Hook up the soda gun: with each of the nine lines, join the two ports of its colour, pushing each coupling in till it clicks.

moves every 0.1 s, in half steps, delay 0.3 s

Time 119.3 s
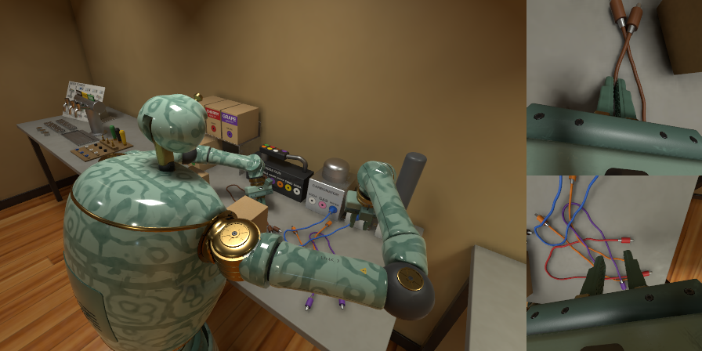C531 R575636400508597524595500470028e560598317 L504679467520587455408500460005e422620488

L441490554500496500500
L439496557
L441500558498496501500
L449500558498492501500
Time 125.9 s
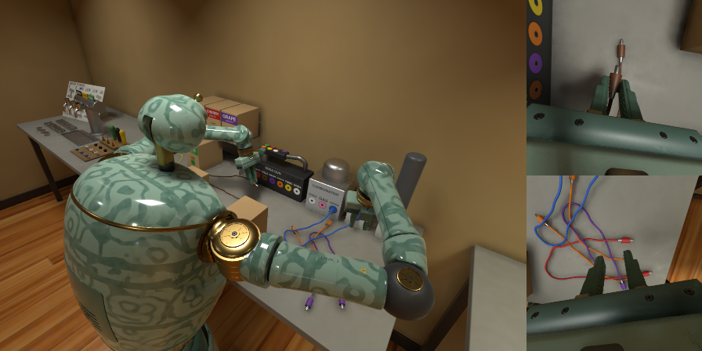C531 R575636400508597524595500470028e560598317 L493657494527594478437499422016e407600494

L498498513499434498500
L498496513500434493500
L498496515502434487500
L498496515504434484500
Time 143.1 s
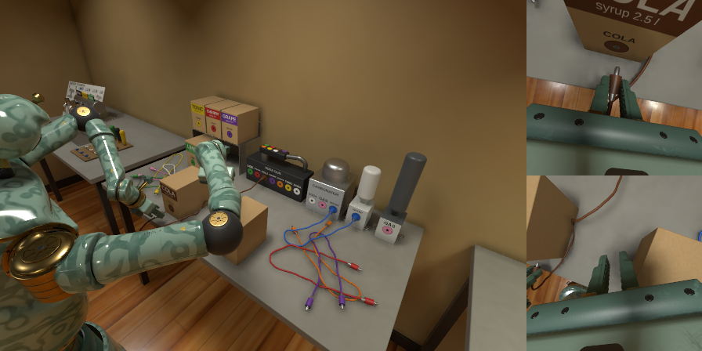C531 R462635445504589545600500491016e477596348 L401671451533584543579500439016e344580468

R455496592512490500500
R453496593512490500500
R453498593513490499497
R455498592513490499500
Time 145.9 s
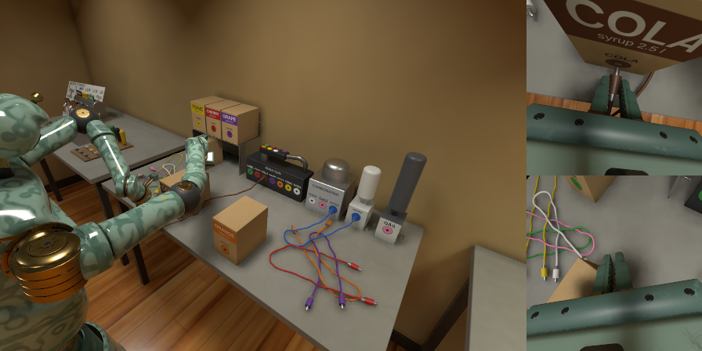C531 R434647504492576564599500513006e444610396 L404672457533584542579500438016e341583471

hold
hold
L508498509
L512498516
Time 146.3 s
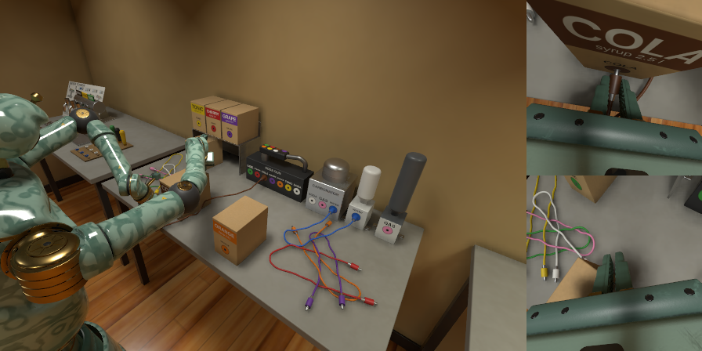C531 R434647504492576564599500512005e444610396 L405672459533585542579500439016e341583471

L516498519
L518498522
L521498527
L522498529
hold
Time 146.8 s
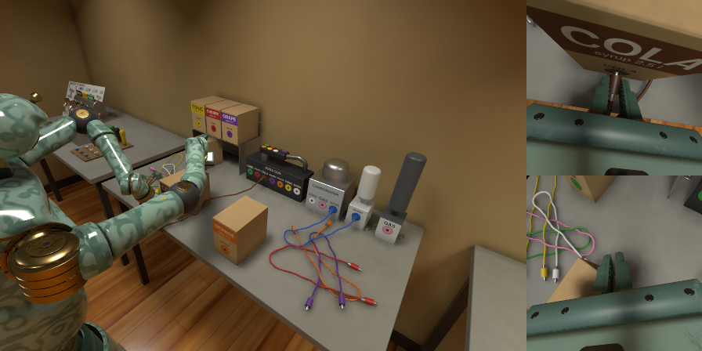C531 R434647504492576564599500512005e444610396 L405672460532585541579500438016e341584471

hold
hold
L505498509
L500500500
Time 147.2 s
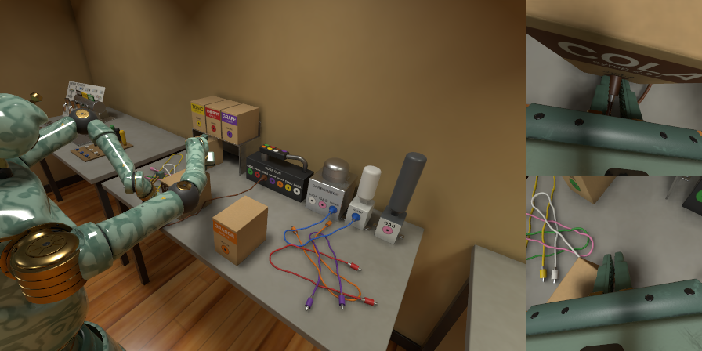C531 R435647504493576564599500512004e444610396 L407672461532586540579500438016e340584472

L498500497
hold
hold
hold
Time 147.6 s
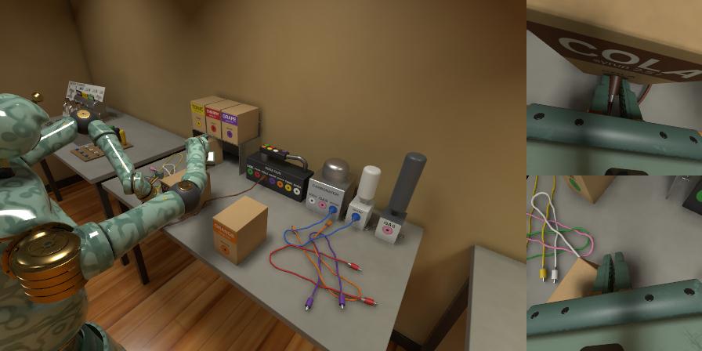C531 R435647504492576564599500512005e444610396 L407672461533584542579500438016e341584472

hold
hold
L496498498500500500512
hold
L499498498
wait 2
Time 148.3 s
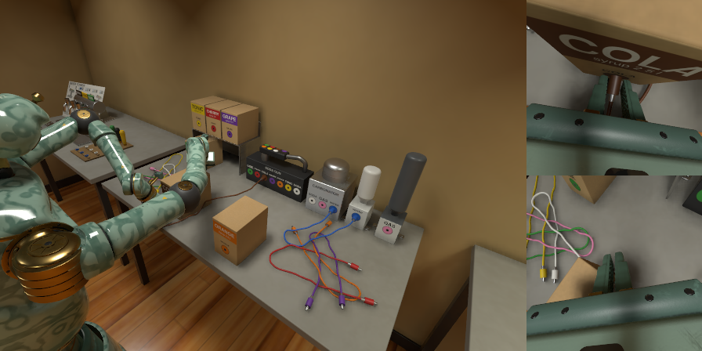C531 R435647504492576564599500512005e444610396 L407672461533584542579500438028e341584472

hold
R492500495 L498496497
R494492494 L494490494
R494476490e510482497 L490480487
R495456484 L486470480498500501500
R503452473497498499503 L478460471496500505500
R508460458493496500500 L471454463494500506500
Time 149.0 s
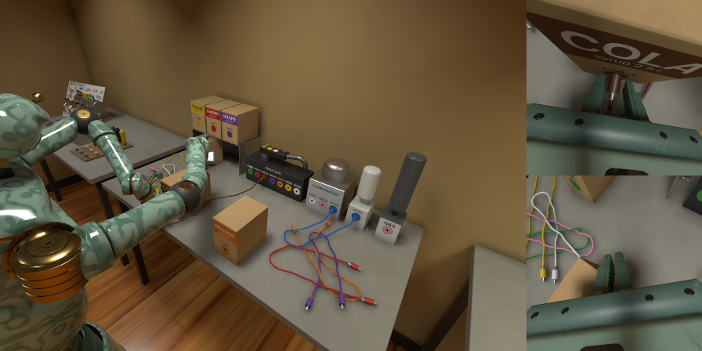C531 R435647504492577564599500512005e444610396 L406672461533584542579500438028e340584472

R510468438490494499505 L468450454491504508500
R513480416490494499500 L467448448487510510500
R515492400487492498503 L471452447487522513500
R518500394483490499500 L481458453488534514500
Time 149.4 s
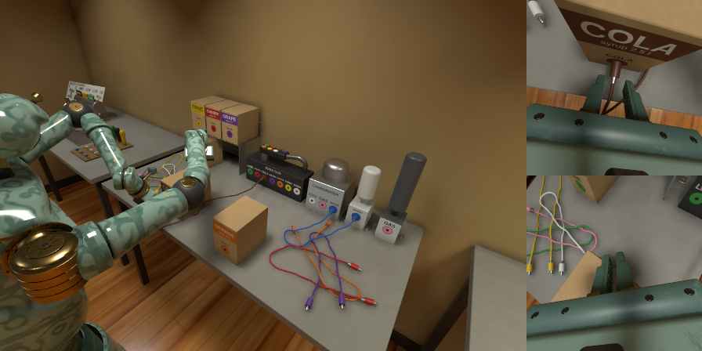C531 R435638498491578562599500514008e449604392 L402664455532586540579500438028e338576470

R518504394483490499503e553484432 L490462459488546514500
R517504392482490497500 L496466463488556514500
R517502392482490497503 L501468467489560513500
R519502391482490497500 L502468468494562513500
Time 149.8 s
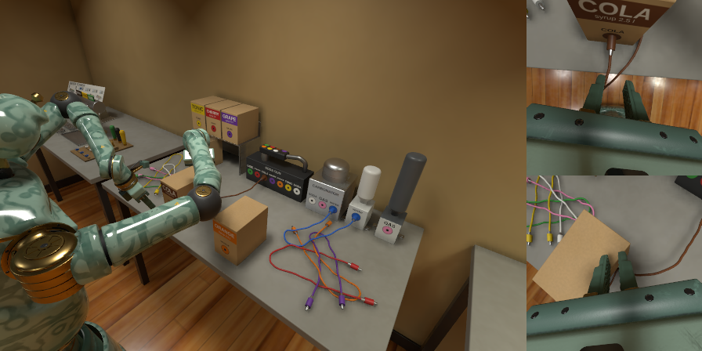C531 R438635478489583554598500519014e463602379 L396653444529592527567501426028e331569470

R521502390484490496504 L502466468496562514500
R519500391484490496500 L502466468498564513500
R519500391482490497503 L502468468499564510497
R519502391482490497500 L500468472499562510500
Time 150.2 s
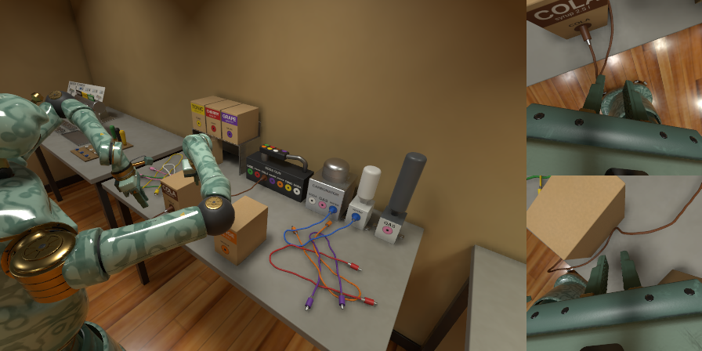C531 R442636455489589543596500526020e472599363 L395646437527596508529500404028e326570472

R517502399485490498500 L499470475502558511500
R516500409486490496500 L500474477502552508500
R512500430489492497503 L501480483503538505500
R507500454492496498500 L501486490502526503500
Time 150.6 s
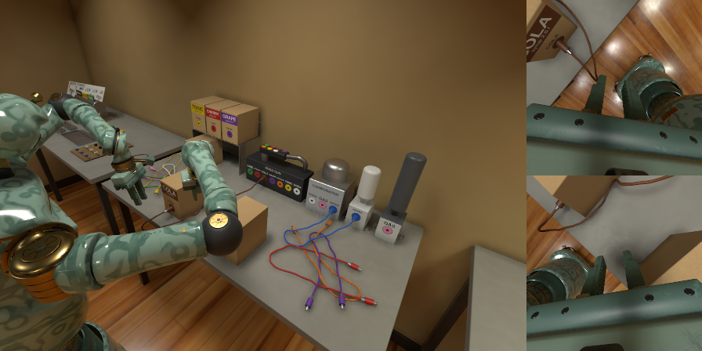C531 R446636431489594532594500533027e477597346 L396639430519598496482500402025e327572473

R504500475495498499500 L499492494501514502500
R501498490
hold
hold
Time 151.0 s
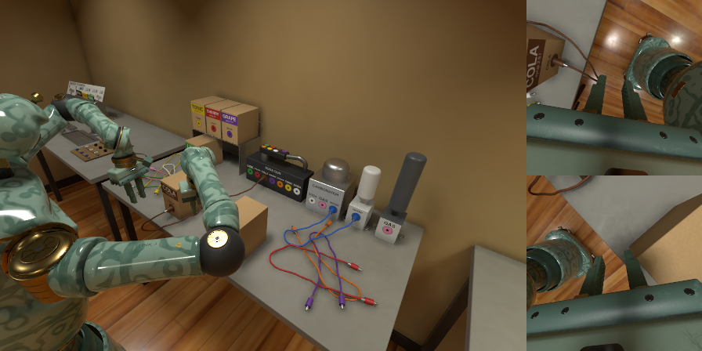C531 R449637415490596525592500538030e479596334 L396634426513599493452500412025e331572472

hold
B501499500
B502495500
B504489500
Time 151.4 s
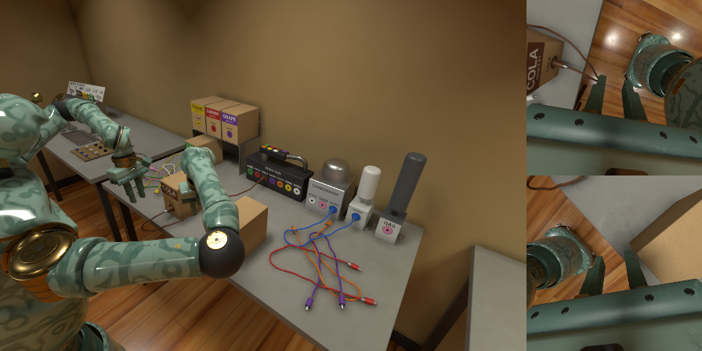C531 R450636414490597523592500539030e479596333 L396634426512599493451500413025e331572472

B507484500
B510479500
B512474500
B514468500
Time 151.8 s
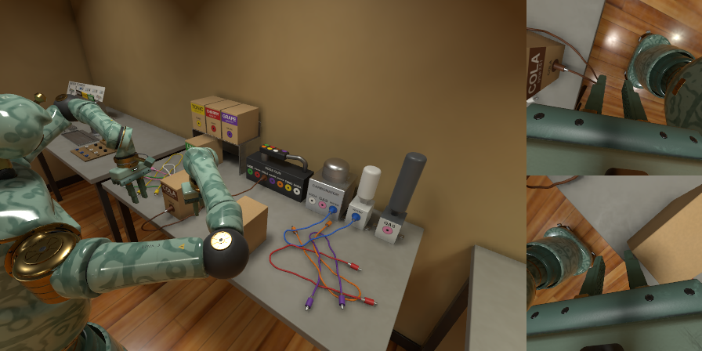C531 R453636413490597523592500539030e481596333 L399634425512599493451500413025e333572471

R501500497 B517464500
B519460500
B519457500
B520453500
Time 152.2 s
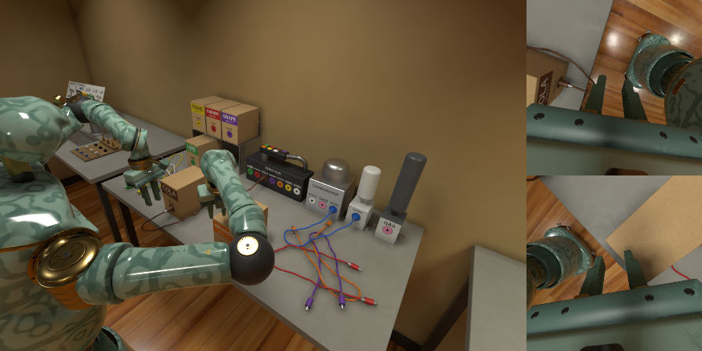C531 R466636410490597523592500539030e493596330 L412634422512599493451500413025e345572468

B522451499
B523449499
B524447500
B524447500
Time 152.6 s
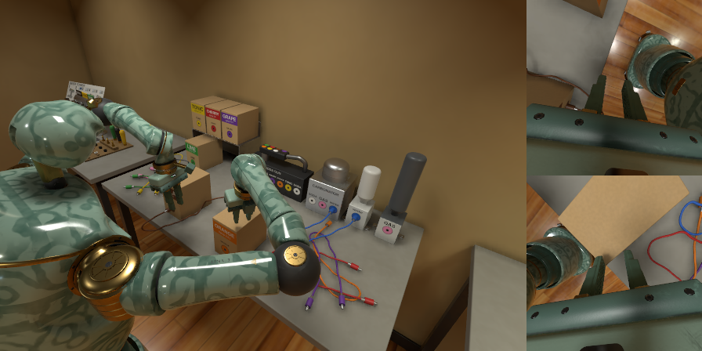C531 R487636405490597523592500539030e513596325 L433634417512599493451500413025e365572463

B524447500
B525446500
B524447500
B523449500
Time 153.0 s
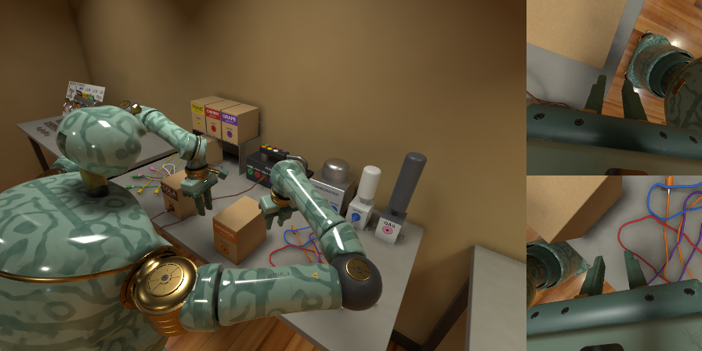C531 R512637399490597523592500538030e537596319 L458634411512599493451500413025e390572458

B522451500
B521454499
B519457499
B518461500
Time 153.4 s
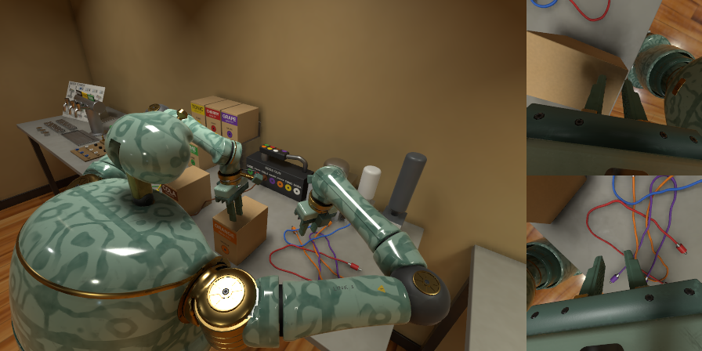C531 R537637393490597523592500539030e563596313 L483634405512599493451500413025e415572452

B517464500
B514469500
B512473500
B510478500
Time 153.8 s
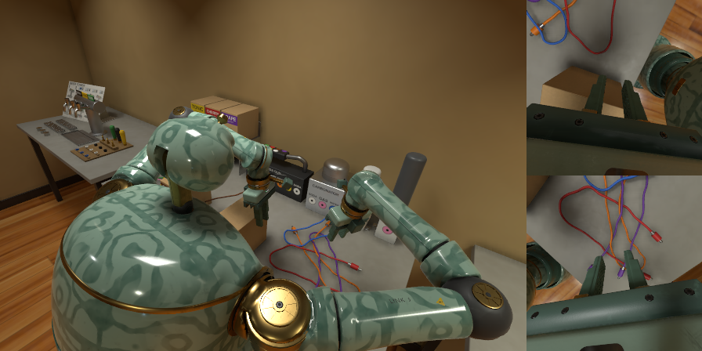C531 R556637389490597523592500538030e583596308 L503634401512599493451500413025e436572447

B507483500
B505489500
B503495500
hold
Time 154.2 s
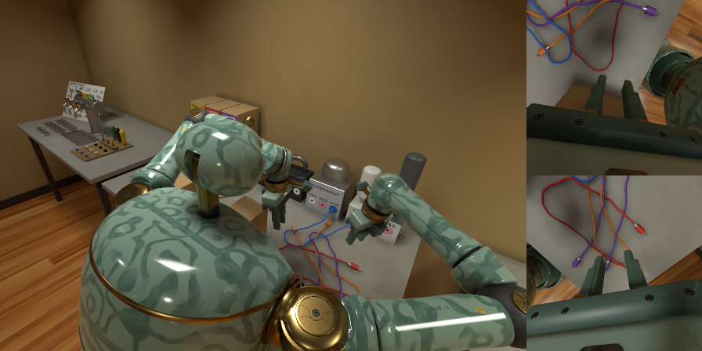C531 R568637386490597523592500538030e596596305 L515634398512599493451500413025e449572444

hold
hold
hold
hold
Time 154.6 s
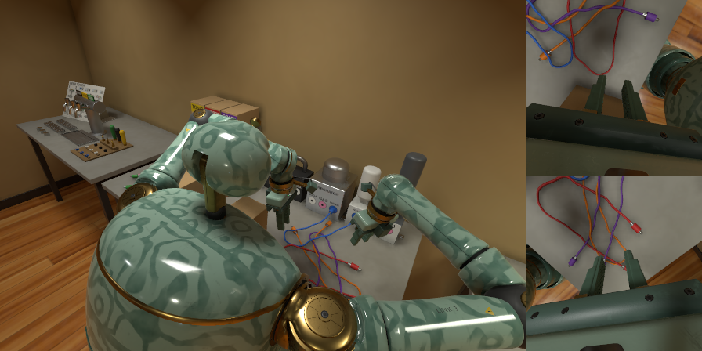C531 R570637385490597523592500538030e599596305 L517634397512599493451500413025e452572443

hold
R497510499503500501500 L499514498500498500500
R497524499504502502500 L501532497500496500500
R496546498506504503500 L504556495500494500500
R495564499511504503500 L506578494500492500500
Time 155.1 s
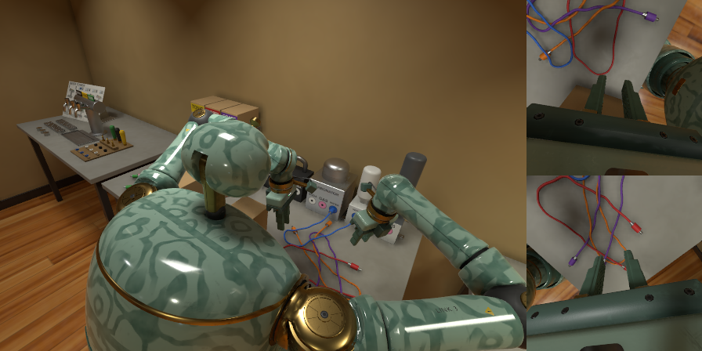C531 R570637385490597523592500538030e599596305 L517634397512599493451500413025e452572443

R492574498514504504500 L505590492500490500500
R492582498515504505500 L505596492502490499500
R493582500515504505500 L506592494502490499500
R491582501512506505500 L506588494500492500500
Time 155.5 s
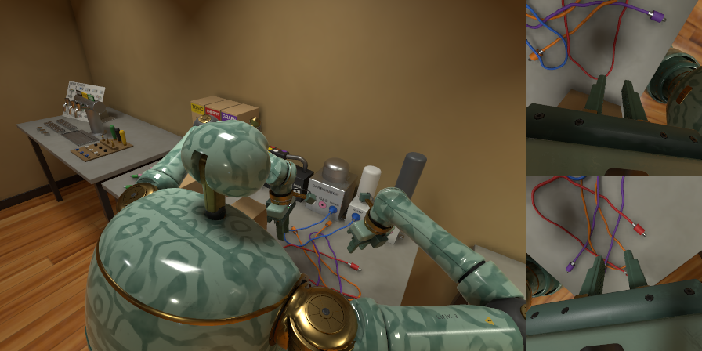C531 R570646385488595529593500536030e600602301 L518646397512599493455500411025e455578444

R491576508508504502500 L507576496
R491570512505502501500 L507566496
R491558517 L504552495
R492548518503500501500 L502540496
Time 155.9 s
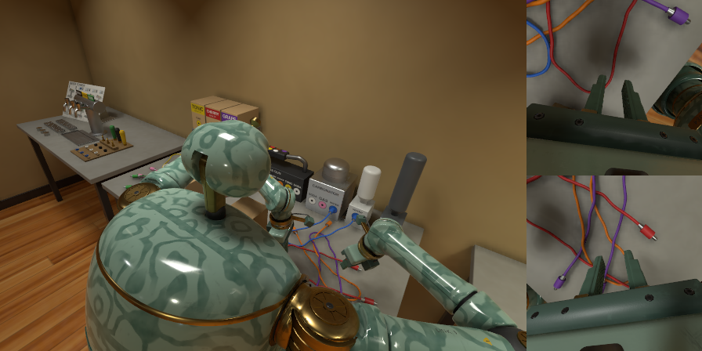C531 R568664386486591539594500533030e599612296 L519666396512599495461500408025e462590445

R494538517 L502526496
R495528512 L502514499
R497516506 L500506500
R496510505
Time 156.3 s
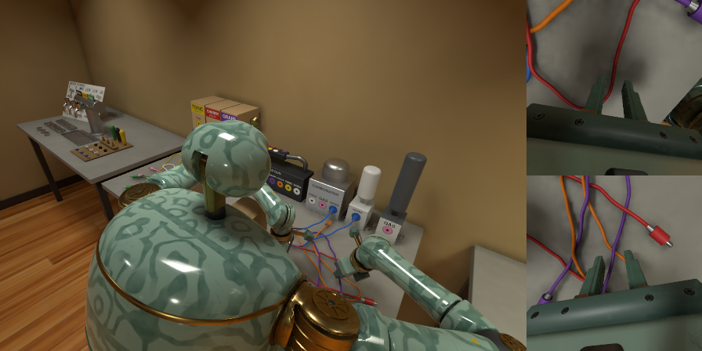C531 R566678389486590541595500532030e598619298 L521679395512599494461500408025e465599444

hold
hold
R499504503500500500470 L500500500500498500475
hold
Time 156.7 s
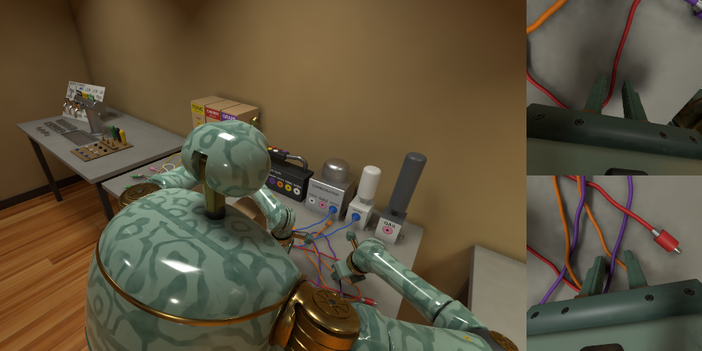C531 R565682391486590542595500532030e598622301 L521681395513599495461500408025e465601444

hold
L499500503
hold
hold
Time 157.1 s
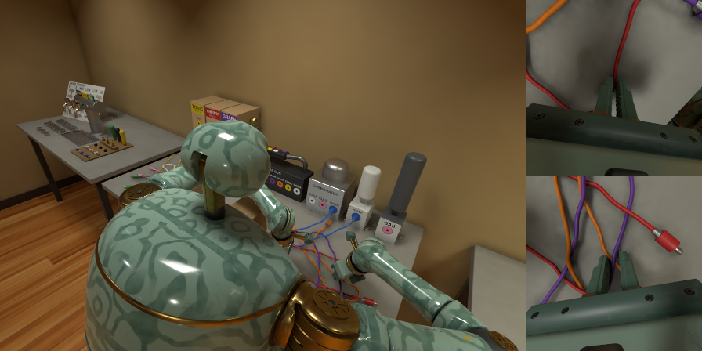C531 R565682391485590541595501532005e598622301 L521681394513599495462500407000e466601444

hold
hold
hold
L501502502
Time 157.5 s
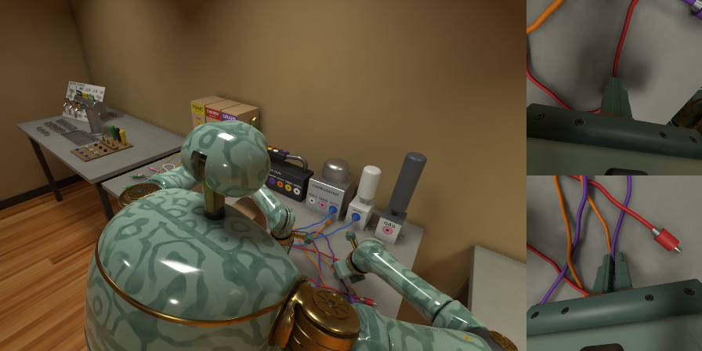C531 R565682391485590541595501533005e598622301 L521681395513599495462500407000e465601444

hold
hold
hold
L501502502500500500520
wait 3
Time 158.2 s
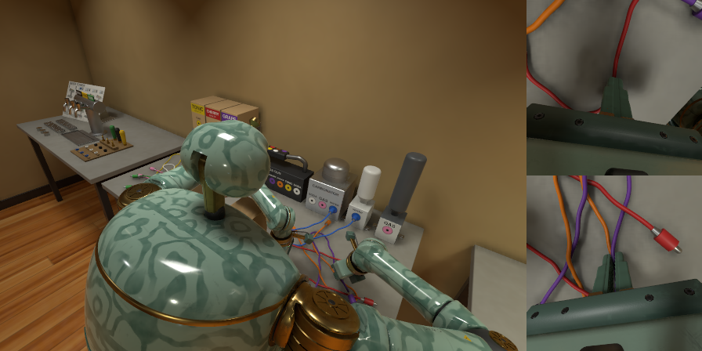C531 R565682391485590542595501532005e598622301 L521681395513599495462500407003e465601444

hold
L501508497
L499514498
hold
L499514498500500500480
hold
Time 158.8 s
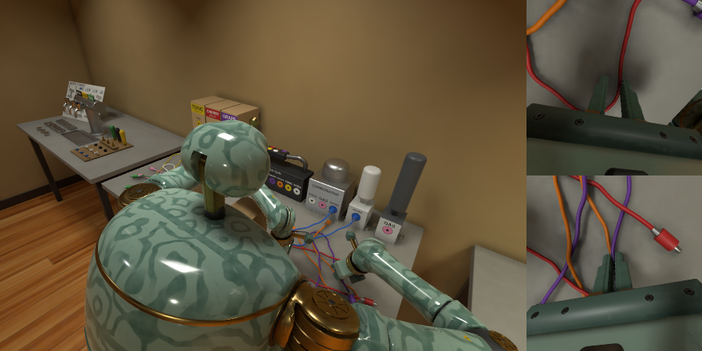C531 R565682391485590541595501532005e598622301 L521681395513599495462500407020e465601444

hold
R501504502
hold
hold
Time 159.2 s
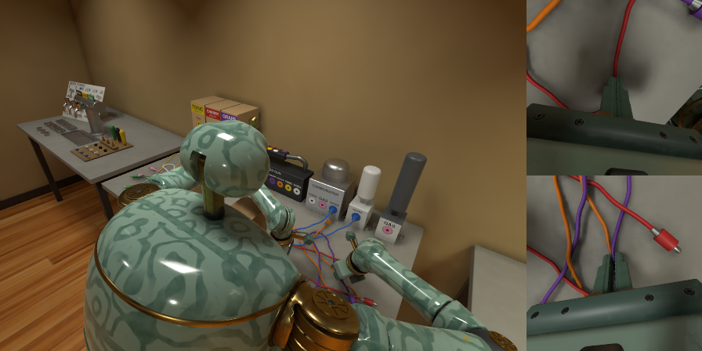C531 R565682391485590542595500532005e597622301 L521681394513599495462500407000e466601444

L503500505
L503490505502500499522
L501490502
hold
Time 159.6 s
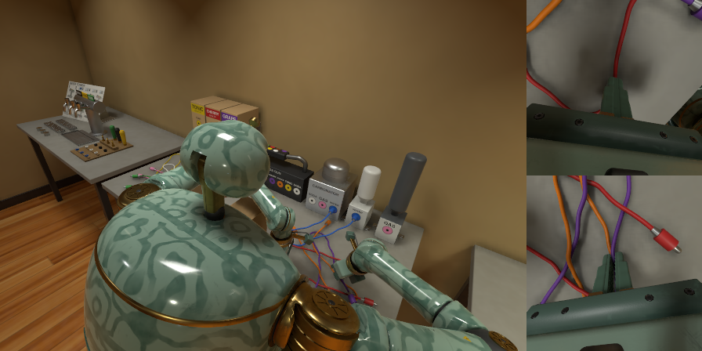C531 R565682391485590542595500532005e598622301 L521681394512599494462500407000e466601444

L500498500
hold
hold
L500502500
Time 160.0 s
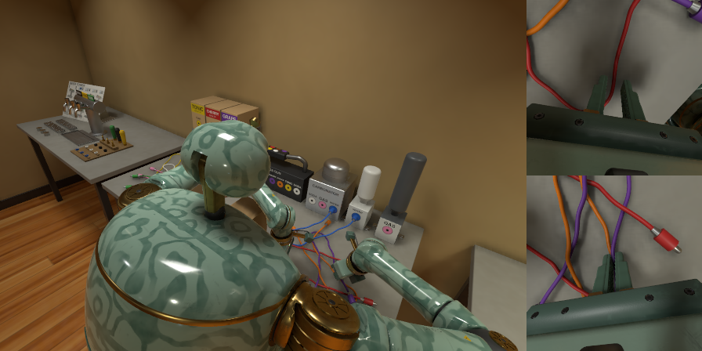C531 R565682391485590542595501532005e598622301 L521679395513599495462500407022e465600444

L500508500
L500514500
L500514500
L500510500
L500506500
hold
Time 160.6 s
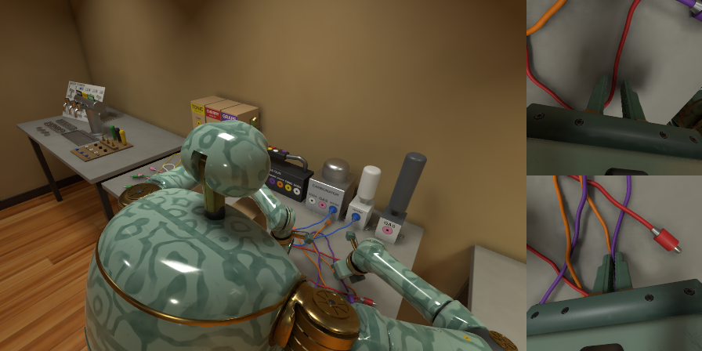C531 R565682391485590542595501532005e598622301 L521681395513599495462500407022e466601444

L500502500500500500478
hold
hold
hold
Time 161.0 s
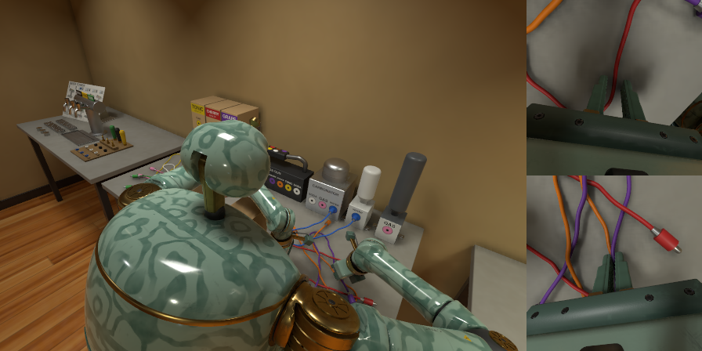C531 R565682391485590542595501532005e598622301 L521682395513599495462500407022e466602444

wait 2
L501494502
L502484503
L503468505
L507456508498502501500
